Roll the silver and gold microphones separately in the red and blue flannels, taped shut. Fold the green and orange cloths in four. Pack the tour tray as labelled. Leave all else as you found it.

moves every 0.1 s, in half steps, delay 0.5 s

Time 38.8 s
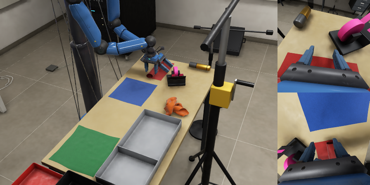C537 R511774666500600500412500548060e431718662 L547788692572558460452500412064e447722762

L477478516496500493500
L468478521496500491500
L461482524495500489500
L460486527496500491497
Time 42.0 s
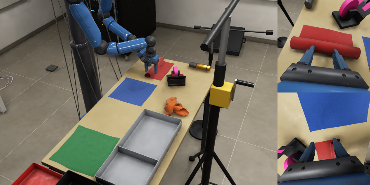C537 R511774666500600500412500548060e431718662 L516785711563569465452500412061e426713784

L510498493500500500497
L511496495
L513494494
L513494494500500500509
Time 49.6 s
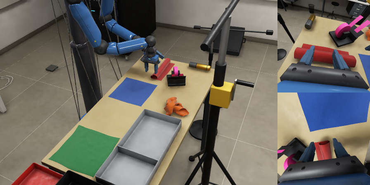C537 R511774666500600500412500548060e431718662 L530775705574554459452500412060e430716776

R530506563489500483500 L449516532505500511500
R531506563491500482500 L460512522504500507500
R531510558491500482500 L478508513503500505500
R529514553490500480497 L493504504
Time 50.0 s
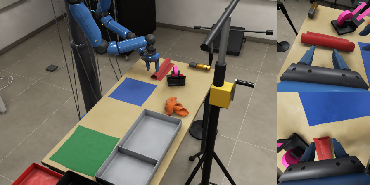C537 R514775673506600497413507548057e431718664 L516777714568564463452500412060e423711785

R523518546490500480500
R521520541491498482500
R513514527495498489500
R505504511
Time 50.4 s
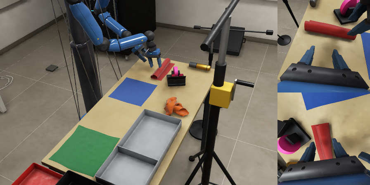C537 R521776687519598489415522547057e433717669 L506780720563570466452500412060e419706793

R501500502
hold
hold
hold
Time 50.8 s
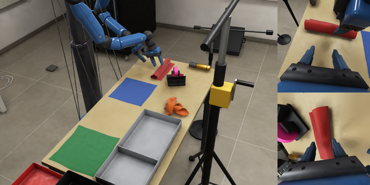C537 R526780696531593483418536545054e435716674 L505780720562570466452500412060e419706794

R501508497
R504518496
R507522496
R507520496
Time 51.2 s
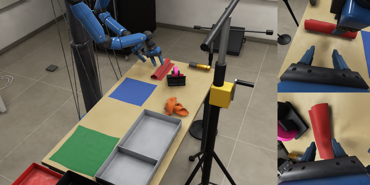C537 R527781697533593482418537544054e435716675 L505780720562570466452500412060e419706794

R507518496
R505518497
R504516498
R505514497
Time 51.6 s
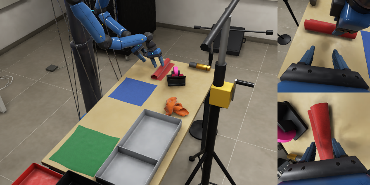C537 R527783697533593482418537544054e436715675 L505780720562570466452500412060e419706794

R505510497
R504506498
R499506498
hold
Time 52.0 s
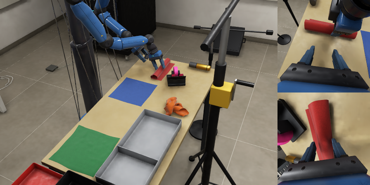C537 R529788696533593482418537544054e438714675 L506780720562570466452500412060e419706794

hold
R500500500499502498494
hold
R500500500500500500500
